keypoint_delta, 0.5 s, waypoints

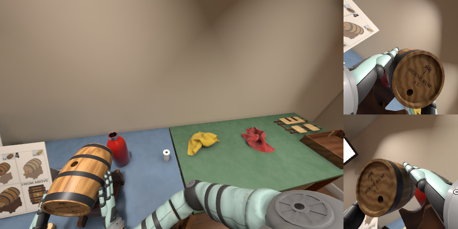R -270 469 158, -95 -17 27, 32 -54 78, 25, tips 46 87 63, 23 120 82, 4 129 86. L -324 457 143, 85 -21 49, 53 22 -82, 25, tips 47 -87 63, 23 -121 81, 4 -129 85. Base. Head -24 32. Camera 651, 2 58 82, 100 -3 0

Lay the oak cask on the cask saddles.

R496509504502503498488518474t501500500i500485513m503485513 L509512506498497499517501475t499500501i500510510m506524518 B500500500 E502500
